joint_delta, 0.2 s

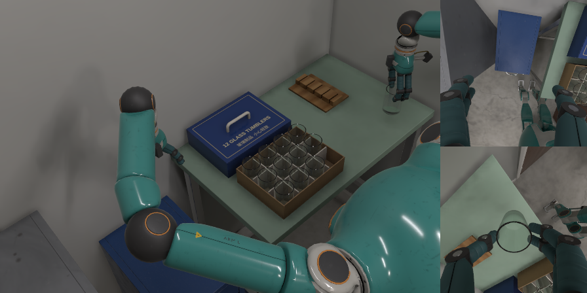R joints 68 129 -57 113 117 -73 -133, 341 -511 960, 1 0 -100, -77 64 -1, 48, tips 0 -33 146, 12 32 147, -12 32 147. L joints 132 72 -89 84 -67 98 -49, 540 254 1075, 0 0 -100, 0 -100 0, 126, tips 0 75 145, 12 -74 147, -12 -74 147. Torso joints 411. Base. Camera -168 644 1968, 53 -45 -72, -70 -70 -8

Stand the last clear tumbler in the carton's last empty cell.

R499468564562485479611485t500512498i500490498m500492499
